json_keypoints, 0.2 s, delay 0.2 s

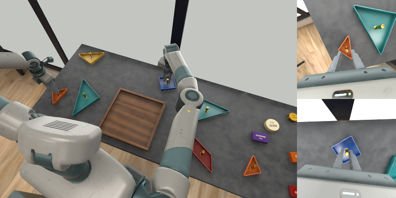R 746 66 840, 0 0 -100, 0 -100 0, 22. L 312 602 878, 0 0 -100, 0 -100 0, 40. Base. Camera 65 -211 1846, 43 27 -86, 52 -86 0
{"right": {"points": [746.1, 66.4, 960.0, 746.0, 87.0, 839.9, 746.0, 44.9, 840.1]}, "left": {"points": [311.3, 602.7, 998.1, 311.7, 572.1, 878.2, 311.6, 632.5, 878.0]}, "base": [0.0, 0.0, 0.000]}

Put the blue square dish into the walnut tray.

{"right": {"points": [745.6, 66.4, 968.6, 745.4, 75.8, 848.5, 745.4, 55.8, 848.6]}, "left": {"points": [311.5, 602.7, 998.0, 311.9, 572.1, 878.1, 311.8, 632.6, 878.0]}, "base": [0.1, 0.2, 0.000]}
